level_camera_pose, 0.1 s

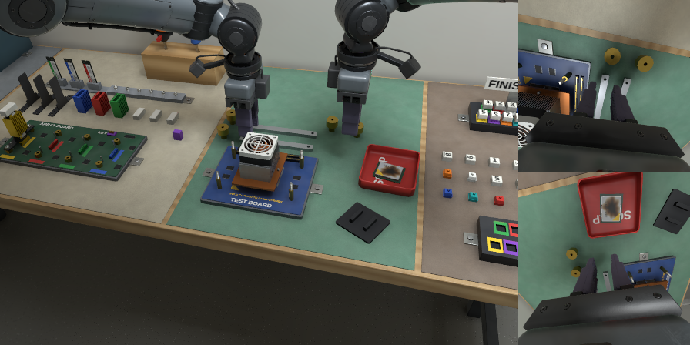R 142 521 700, 0 100 0, -27 0 -96, 28. L -54 566 766, 0 100 0, 28 0 96, 29. Base. Camera 608, -4 67 74, 100 6 0
R535630425500600500473500404028 L487641441500600500528500596029 B500500500

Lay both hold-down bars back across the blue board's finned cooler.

L487644441500600500528500596029
